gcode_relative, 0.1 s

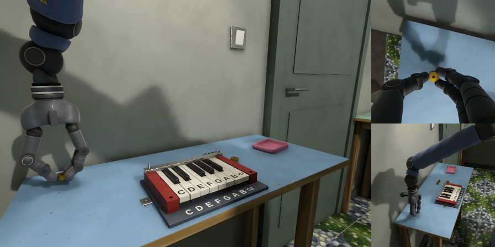R 752 -751 845, -1 0 -100, -95 -31 1, 12, tips 0 -20 176, 15 14 178, -15 15 178. Base. Camera 608 -241 1047, -33 -92 -20, -94 34 -1

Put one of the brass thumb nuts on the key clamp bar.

G91 G1 X-0.8 Y0.3 Z12.7 A0.0 B-0.1 C0.5 S0.0
